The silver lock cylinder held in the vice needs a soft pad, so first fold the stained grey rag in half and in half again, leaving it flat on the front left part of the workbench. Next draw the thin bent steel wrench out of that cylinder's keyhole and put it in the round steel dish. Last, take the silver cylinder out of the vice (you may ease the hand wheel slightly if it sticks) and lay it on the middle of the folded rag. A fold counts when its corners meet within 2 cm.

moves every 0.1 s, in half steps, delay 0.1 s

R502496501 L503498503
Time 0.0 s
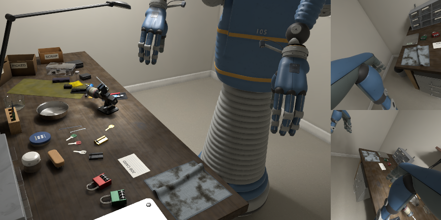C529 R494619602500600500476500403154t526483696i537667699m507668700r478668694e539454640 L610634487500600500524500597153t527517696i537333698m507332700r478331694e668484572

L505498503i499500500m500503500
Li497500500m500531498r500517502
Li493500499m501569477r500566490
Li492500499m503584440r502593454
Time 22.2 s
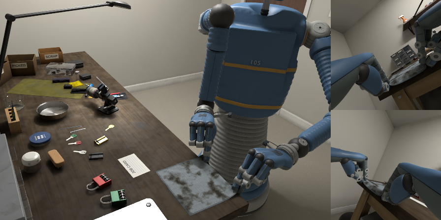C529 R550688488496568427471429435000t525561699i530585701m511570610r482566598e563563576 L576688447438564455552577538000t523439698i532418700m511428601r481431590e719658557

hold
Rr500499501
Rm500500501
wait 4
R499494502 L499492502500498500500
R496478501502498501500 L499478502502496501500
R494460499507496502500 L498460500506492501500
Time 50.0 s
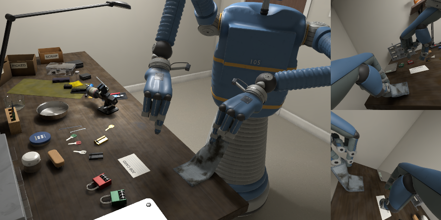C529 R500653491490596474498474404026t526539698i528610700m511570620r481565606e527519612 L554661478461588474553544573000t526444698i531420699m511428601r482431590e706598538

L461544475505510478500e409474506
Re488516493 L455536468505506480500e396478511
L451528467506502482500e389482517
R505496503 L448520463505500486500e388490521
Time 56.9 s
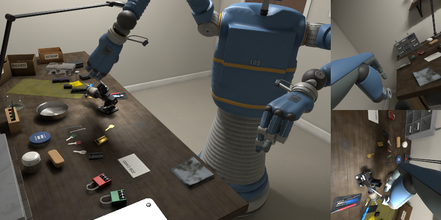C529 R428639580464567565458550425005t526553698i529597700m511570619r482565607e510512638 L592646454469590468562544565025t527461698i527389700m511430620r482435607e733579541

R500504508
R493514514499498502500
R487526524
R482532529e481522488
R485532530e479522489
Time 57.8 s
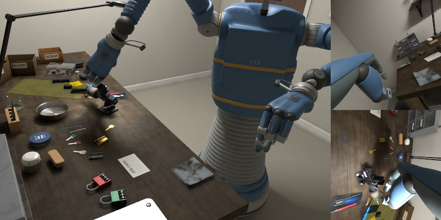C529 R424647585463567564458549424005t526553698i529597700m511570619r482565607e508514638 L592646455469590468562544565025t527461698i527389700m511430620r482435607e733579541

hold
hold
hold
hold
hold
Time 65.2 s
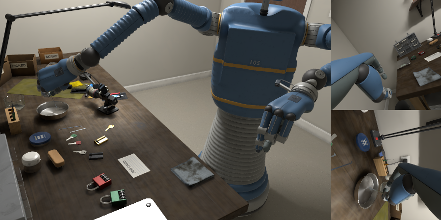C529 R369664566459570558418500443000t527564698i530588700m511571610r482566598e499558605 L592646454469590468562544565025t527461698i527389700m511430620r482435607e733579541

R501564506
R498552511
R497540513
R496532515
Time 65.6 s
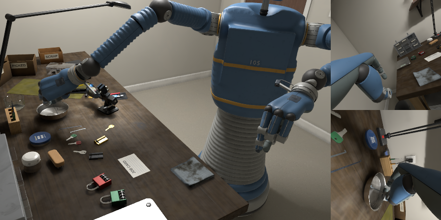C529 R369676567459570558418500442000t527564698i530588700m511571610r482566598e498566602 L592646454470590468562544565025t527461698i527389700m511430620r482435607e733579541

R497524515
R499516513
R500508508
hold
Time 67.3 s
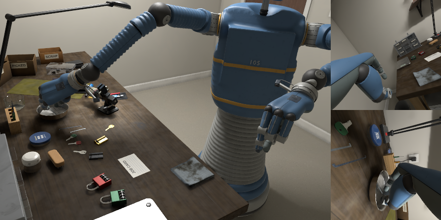C529 R368681569459571558419500442010t526550698i529600700m511571613r482565604e497569602 L592646454469590468562544565025t527461698i527389700m511430620r482435607e733579541

Rm499500504r500500502
Rm499500503
Rm500500503
hold
R504494501
R504490501
hold
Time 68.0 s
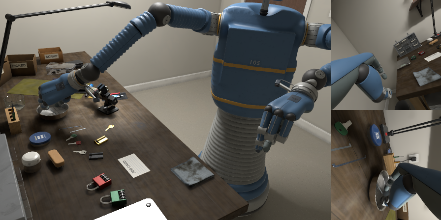C529 R368681569459570558419500442011t527549698i529601700m511570619r482565606e497569602 L592646454469590468562544565025t527461698i527389700m511430620r482435607e733579541

hold
hold
hold
R508470498
R511440493
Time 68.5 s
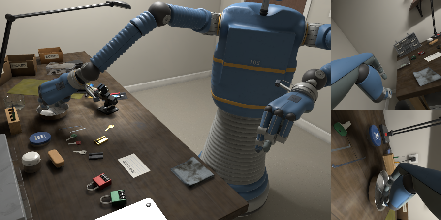C529 R368681569459571558419500442011t527549698i529601700m511570619r482565606e497569602 L592646454469590468562544565025t527461698i527389700m511430620r482435607e733579541

R515402486
R520374481
R524360480500502500500e500438527
R529356483498504499500
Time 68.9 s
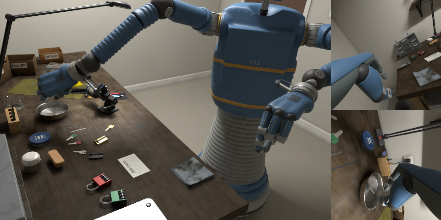C529 R370664566458570557419500442011t527549698i529601700m511570619r482565606e500557604 L592646454470590468562544565025t527461698i527389700m511430620r482435607e733579541

R541366492491512498500
R557380507485522497500
R571406522477530497500
R580430532473536498500
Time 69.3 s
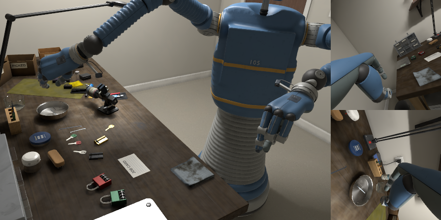C529 R375648565462574556416497447011t527549698i529601700m511570619r482565606e503546608 L592646454469590468562544565025t527461698i527389700m511430620r482435607e733579541

R584450541473540500500
R584464541473544500500
R585470543474544502500e548466493
R585474543474546504500e548470493
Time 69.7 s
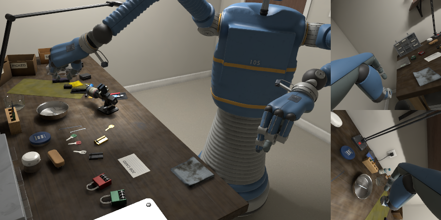C529 R390640571473583549406489468011t527549698i529601700m511570619r482565606e514531610 L592646454469590468562544565025t527461698i527389700m511430620r482435607e733579541

R583476544475546506500
R582480542477546508500
R582484542478544510500
R582488542480544509500
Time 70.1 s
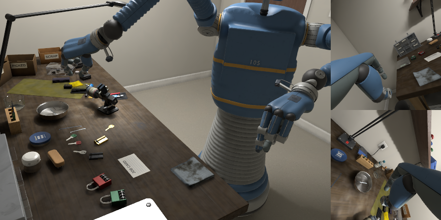C529 R402637577480589541402481493011t527549698i529601700m511570619r482565606e525524609 L592646454470590468562544565025t527461698i527389700m511430620r482435607e733579541

R582490542478544512500
R580494540481544513500
R580496540481544515500
R579500538481544515500e558510467
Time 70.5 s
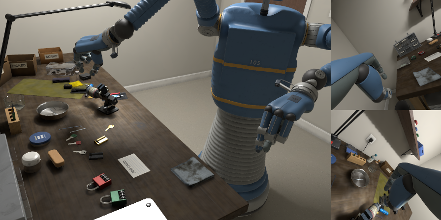C529 R414637582482592534405475517011t527549698i529601700m511570619r482565606e538521606 L592646454469590468562544565025t527461698i527389700m511430620r482435607e733579541

R577502539481544517500e558514467
R577504539482544519500e557518465
R577512539482544521500
R576524535484542520500
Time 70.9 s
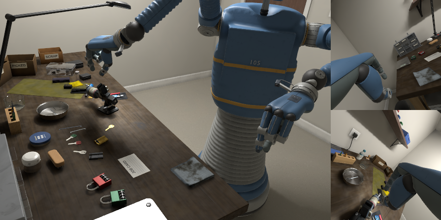C529 R425637587479594527414469541011t527549698i529601700m511570619r482565606e549521602 L592646454470590468562544565025t527461698i527389700m511430620r482435607e733579541

R563548530487534515500
R546572522490524511500
R526578514
R512570507498508500500
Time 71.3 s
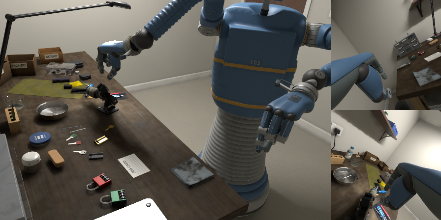C529 R433646591475594524424466556011t527549698i529601700m511570619r482565606e556528595 L592646454469590468562544565025t527461698i527389700m511430620r482435607e732579541

R507544504
hold
hold
hold
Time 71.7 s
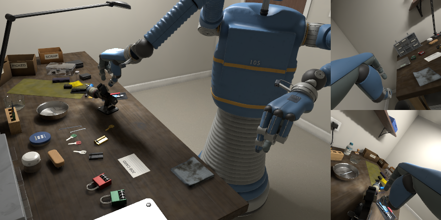C529 R434652591476594525425466557011t527549698i529601700m511570619r482565606e556531593 L591646454470590468562544565025t527461698i527389700m511430620r482435607e732579541

hold
hold
hold
hold
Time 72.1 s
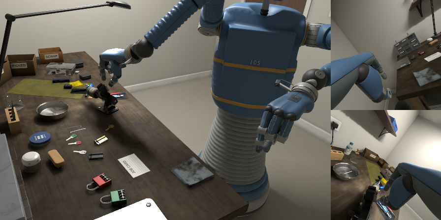C529 R434652591476594525425466557011t527549698i529601700m511570619r482565606e555531593 L592646454469590468562544565025t527461698i527389700m511430620r482435607e732579541

R498498499e484514494
R494502493500500502500e479518491
R489506488e474524488
R488510484
R488508484
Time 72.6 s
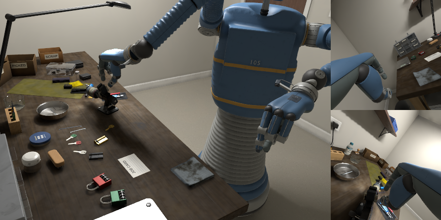C529 R433653590476594525425466557011t527549698i529601700m511570619r482565606e553533592 L592646454469590468562544565025t527461698i527389700m511430620r482435607e733579541

R491506488
R493502489
R494502491
R493504489t503499501
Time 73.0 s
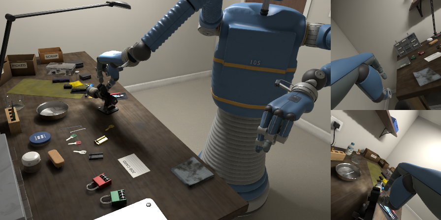C529 R431655588476594525425466557011t523549697i529601700m511570619r482565606e551534591 L592646454469590468562544565025t527461698i527389700m511430620r482435607e733579541

R491506490t505498501
R493506489t506497501
R494504491t507497501
Rt508497501
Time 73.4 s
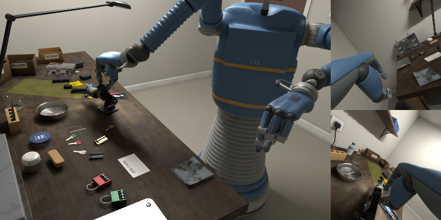C529 R430656587476594526425466557011t522549697i529601700m511570619r482565606e550535591 L592646454469590468562544565025t527461698i527389700m511430620r482435607e732579541

Rt510497501
R499498494t511498501
Rt512498501
hold
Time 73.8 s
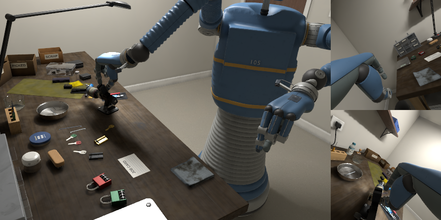C529 R430656587476594526425466556012t522548697i529601700m511570619r482565606e550536591 L592646454469590468562544565025t527461698i527389700m511430620r482435607e732579541

Rt513498501
hold
R498498492t513498501
R497500488
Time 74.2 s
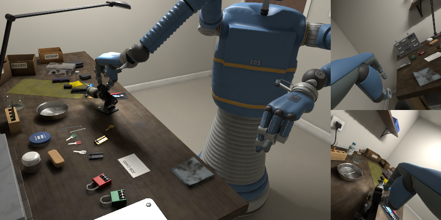C529 R430656587476594526425466556012t525548698i529601700m511570619r482565606e550536591 L592646454469590468562544565025t527461698i527389700m511430620r482435607e732579541

R495502487
R492502485
R492502485
R492502485
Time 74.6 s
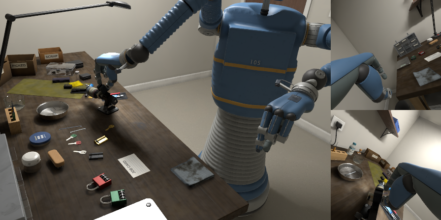C529 R429656586477594526425466556012t525549698i529601700m511570619r482565606e549536590 L592646454469590468562544565025t527461698i527389700m511430620r482435607e732579541

Rt513497501
hold
hold
R504480501t515497502
R510456508499502502500
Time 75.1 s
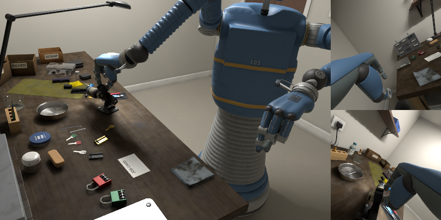C529 R429656586477594526424466556011t524549698i529601700m511570619r482565606e549536591 L592646454469590468562544565025t527461698i527389700m511430620r482435607e732579541

R501424494500502498500t515497501
R486402468502502491500e462466532
R472420445507504478500e411488532
R465458432512506466500t505500500e369526521
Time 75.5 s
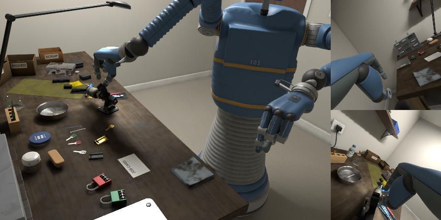C529 R428645583480594528423467556014t533546699i529601700m511570619r482565606e547530595 L592646454470590468562544565025t527461698i527389700m511430620r482435607e732579541

R462498427514508457500t504500500
R463524425513508454500t506501500 L500500500
R473546441515508453500t495502499
R484564459512506456500t491502499 L505496503
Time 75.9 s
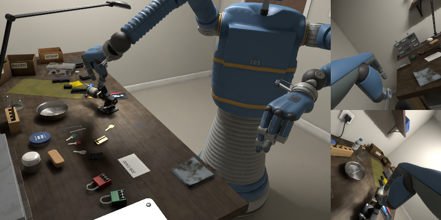C529 R424647572504593537420480557013t535547699i529601700m511570619r482565606e525541596 L592647454470590468562544565025t527461698i527389700m511430620r482435607e733579541

R501576485507504468500t492501499
R513582511
R520568522
R517546520 L505498503
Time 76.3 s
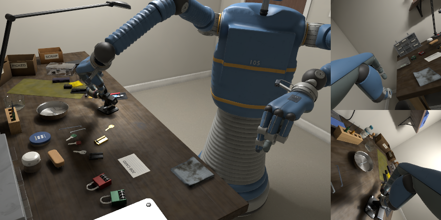C529 R425659571518590541419490558012t527548698i529601700m511570619r482565606e515554595 L592646454469590468562545565025t527461698i527389700m511430620r482435607e733579541

R513522511
hold
L500500502
hold
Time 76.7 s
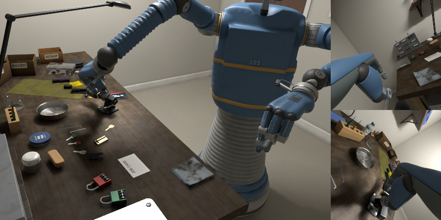C529 R426662572517590540419490558012t527548698i529601700m511570619r482565606e516553594 L592646454469590468562544565025t527461698i527389700m511430620r482435607e733579541

L501498504
hold
Rt499503500i500496500
R503494503t499504500i500495500
Rt500504500i501495500
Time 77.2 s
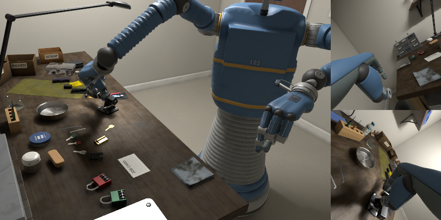C529 R426663572517590540419490558011t527549698i529601700m511570619r482565606e516553594 L592646454469590468562544565025t527461698i527389700m511430620r482435607e733579541

Rt500504500i501495500
R505494503t500504500i501495500
Rt500504500i500495500
Rt500499500i500495500
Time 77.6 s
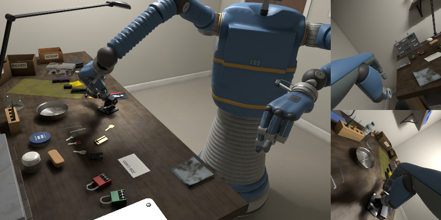C529 R426662572517590540419490558003t527553698i530593700m511570619r482565606e516553594 L592646454469590468562544565025t527461698i527389700m511430620r482435607e733579541

Rt500503499i500497499
Rt500512496i502488495m500500497r500500497
Rt502524492i504478491m500499495r500500495
Rt502530489i505470487m500499495r500500495
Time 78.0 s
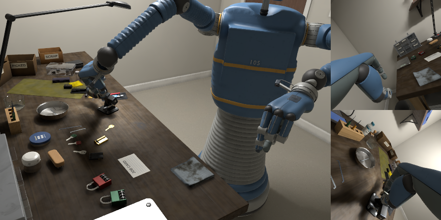C529 R426662573517590540419490558000t528558697i530590699m511570617r482565605e516553594 L592646454469590468562544565025t527461698i527389700m511430620r482435607e733579541

Rm500500495r500500495
Ri505472488m500500495r500500495
Rt501525491m500500495r500501495
Rm500500495r500501496
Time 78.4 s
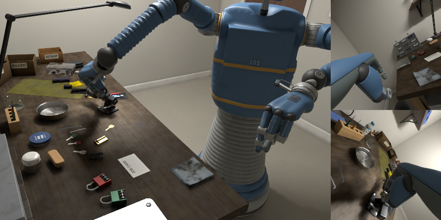C529 R426663573517590540419490558000t528560696i530590699m511570611r482565598e516553594 L592646454469590468562544565025t527461698i527389700m511430620r482435607e733579541

Rm500500495r500501496
Rm500500495r500501496
Rm500500495
Rm500501497r499502497
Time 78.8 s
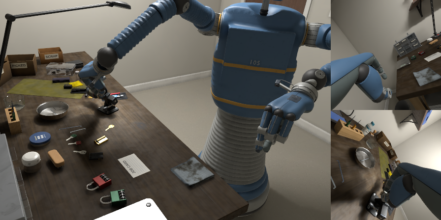C529 R426663573517590540419490558000t528560696i530590699m511570604r482567592e516553594 L592646454469590468562544565025t527461698i527389700m511430620r482435607e733579541

Rm500502498
hold
hold
R502494500
R500496498
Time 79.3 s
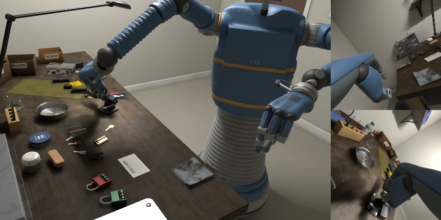C529 R426663573517590540419490558000t528560696i530590699m511572601r481568590e516553594 L592646454469590468562544565025t527461698i527389700m511430620r482435607e733579541

R499498494
R496498493
R496500491
R493500489
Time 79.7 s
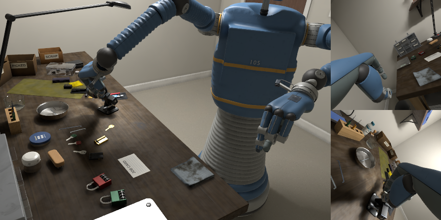C529 R425663572518590540419490558000t526560696i530590699m511572601r481568590e516555594 L592646454469590468562544565025t527461698i527389700m511430620r482435607e733579541

R493500487
R493500487
R493500487t508525491r500501500
R493500489
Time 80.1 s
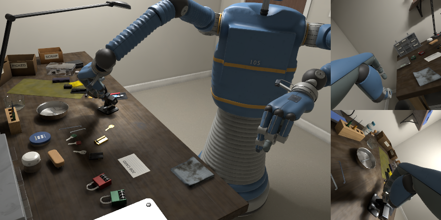C529 R425663571518590540419490558000t522560696i530590699m511572601r481568590e515557594 L592646454469590468562544565025t527461698i527389700m511430620r482435607e733579541

hold
R499498494
Rt510525491
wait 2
R497498495
R496498493t511525491
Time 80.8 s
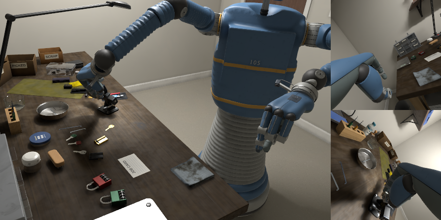C529 R424664570518590540419490558000t522560696i530590699m511572601r481569590e514558593 L592646454469590468562544565025t527461698i527389700m511430620r482435607e733579541

R496500491
R493500489498498500500
R495500489
R495500489
